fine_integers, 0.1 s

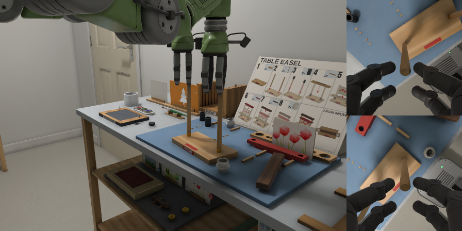R 510 -41 224, 0 0 -100, -81 -58 0, 24, tips 18 -20 147, 18 20 147, -18 20 146, -18 -19 147. L 526 114 224, 0 0 -100, -65 -76 0, 23, tips 18 19 147, 18 -20 146, -18 -19 146, -18 19 146. Base. Camera -61 -593 381, 58 76 -29, 79 -62 -2
50966,-4136,22422,27946,-14341,-46,2351,1809,-1978,14682,1842,1973,14699,-1842,1955,14634,-1842,-1927,14661,52650,11397,22436,29425,-10935,-21,2296,1850,1936,14651,1842,-1960,14649,-1842,-1914,14642,-1842,1887,14623,0,0,0

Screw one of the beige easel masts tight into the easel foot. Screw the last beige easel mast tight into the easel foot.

50568,-4566,22458,29707,-10179,-56,2351,1808,-1986,14681,1842,1983,14694,-1842,1891,14639,-1842,-1861,14687,52348,10924,22471,30685,-6598,-28,2322,1850,1972,14652,1842,-2009,14650,-1842,-1924,14637,-1842,1812,14647,-14,-1,0
